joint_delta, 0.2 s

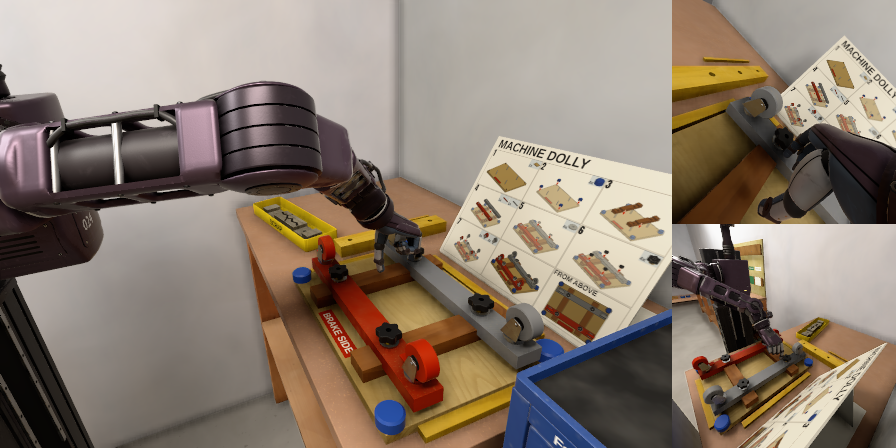R joints 99 29 -122 91 58 -44 74, 597 -84 72, 0 0 -100, 99 15 0, 38, tips 13 4 104, 11 73 105, 5 37 62, -8 34 55, -18 33 50. Torso joints 647. Base. Camera 289 -640 435, 30 86 -41, 93 -36 -7

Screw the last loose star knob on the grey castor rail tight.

R498492503504497495507501t499499500i503502500m500500500l500500500 B500500500
